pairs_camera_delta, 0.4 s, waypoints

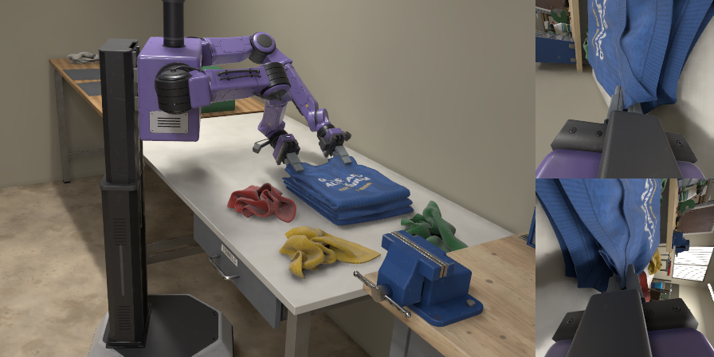R 96 -24 1926, 40 74 -54, 26 -66 -70, 10. L 261 -51 2016, 39 74 -54, -26 65 71, 10. Base. Camera 1546, 5 -93 -37

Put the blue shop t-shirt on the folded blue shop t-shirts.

R: position x=+0 y=-1 z=+0 rotation rx=+0.0 ry=+0.2 rz=+0.1 grip=-4 | L: position x=+0 y=-1 z=-1 rotation rx=+0.2 ry=+0.0 rz=+0.0 grip=-4 | base forward=+0 left=+0 turn_left=+0.0
